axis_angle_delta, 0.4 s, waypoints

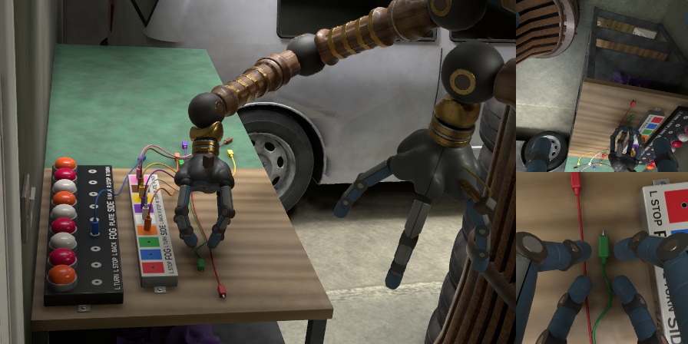R 626 -101 51, 7 61 -79, 64 -63 -44, 39, tips 0 -29 179, 30 0 179, 0 30 179, -29 0 179. L 395 367 322, 5 -20 -98, 53 83 -15, 195, tips 0 110 179, 110 0 179, 0 -110 179, -110 0 179. Base. Camera 892 1336 885, -23 -88 -42, -97 21 10

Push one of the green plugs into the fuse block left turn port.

right position: 0.6 3.5 -2.4; rotation: -0.98 -0.07 0.19 2.3; gripper: 2.4; thumb: 0.0 0.8 0.0; index: -0.7 0.0 0.0; middle: 0.0 -0.8 0.0; ring: 0.8 0.0 0.0
left position: 0.0 0.1 0.0; rotation: -1.00 -0.07 0.03 0.1
base: 0.0 0.0 0.0
